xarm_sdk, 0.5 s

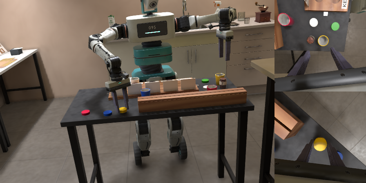R 629 -257 26, 9 5 -99, 47 -88 0, 47. L 401 400 184, 0 0 -100, -100 -9 0, 74. Base. Camera 1979 -220 642, -93 4 -36, 8 99 -10
right.set_servo_cartesian([629.1, -256.9, 26.4, 179.9, -5.9, 27.8])
right.set_gripper_position(311)
left.set_servo_cartesian([401.2, 399.9, 183.8, 179.9, 0.2, -84.9])
left.set_gripper_position(491)
base.move(0.0, 0.0, 0.0)

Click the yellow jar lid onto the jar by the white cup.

right.set_servo_cartesian([552.4, -229.7, 97.9, 180.0, -5.9, 27.9])
right.set_gripper_position(242)
left.set_servo_cartesian([400.9, 399.9, 183.9, 180.0, 0.2, -84.9])
